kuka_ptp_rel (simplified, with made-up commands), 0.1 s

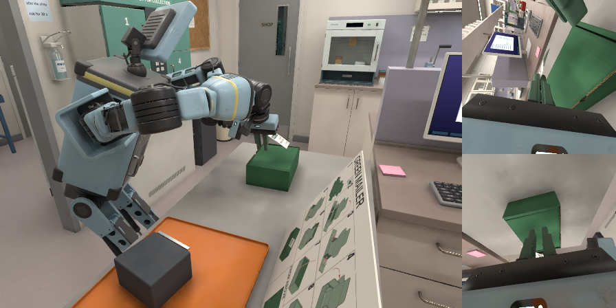R joints 139 46 -108 95 -66 67 -24, 558 -200 162, 17 34 -92, -93 37 -3, 13. L joints 133 0 -112 103 29 -81 23, 572 -92 178, 95 -14 -29, -29 4 -96, 0. Torso joints 428. Base. Camera 452 -1061 506, 0 92 -40, 100 0 -1

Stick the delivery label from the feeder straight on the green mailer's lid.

R: PTP_REL {A1 -1.61, A2 -3.44, A3 0.72, A4 -4.98, A5 0.40, A6 0.17, A7 -1.47}
L: PTP_REL {A1 -1.97, A2 -0.93, A3 -1.98, A4 -0.27, A5 -3.95, A6 -1.91, A7 2.25}
